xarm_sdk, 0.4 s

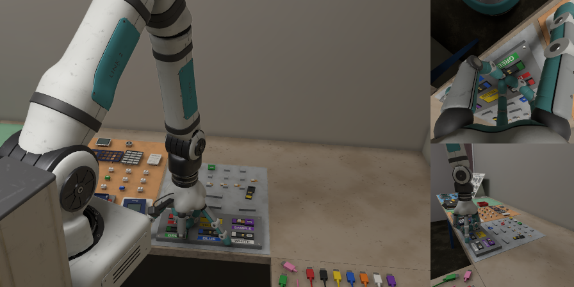R 429 -24 17, 0 0 -100, 93 37 0, 10, tips 0 -13 132, 107 -35 135, 8 11 133, -8 11 133, -106 -35 135. Base. Camera -356 -451 822, 77 35 -53, 44 -90 4
arm.set_servo_cartesian([429.0, -24.3, 16.7, 179.7, 0.0, 111.8])
arm.set_gripper_position(56)
arm.move_thumb(0.0, -12.6, 132.4)
arm.move_index(106.6, -34.7, 134.7)
arm.move_middle(7.7, 11.0, 133.5)
arm.move_ring(-7.7, 11.1, 132.6)
arm.move_little(-105.9, -34.9, 135.0)
base.move(0.0, 0.0, 0.0)

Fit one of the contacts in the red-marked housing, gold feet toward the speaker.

arm.set_servo_cartesian([429.0, -24.3, 16.7, 179.8, 0.0, 111.8])
arm.set_gripper_position(99)
arm.move_thumb(0.0, -17.0, 132.6)
arm.move_index(110.6, -35.7, 130.7)
arm.move_middle(9.8, 14.3, 132.4)
arm.move_ring(-10.8, 14.4, 132.3)
arm.move_little(-110.9, -35.9, 131.0)
base.move(0.0, -0.1, 0.0)
